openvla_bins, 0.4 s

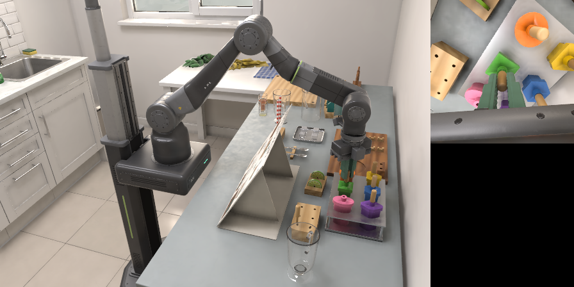R 413 95 1176, 6 86 50, 94 -21 25, 13. Base. Camera 1685, -6 -86 -50

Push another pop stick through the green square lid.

128 131 129 128 128 128 0 128 128 128
